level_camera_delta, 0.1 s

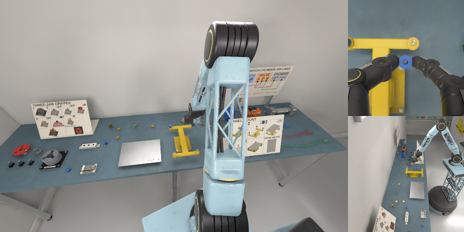R 120 763 762, -5 87 49, 100 1 9, 17, tips 0 -22 176, 30 107 170, 0 18 178, -30 107 170. Base. Camera 928, 0 68 74, 100 0 0

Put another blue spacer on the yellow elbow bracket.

R512515511501502499485t500503499i500500500m500494498r500500499
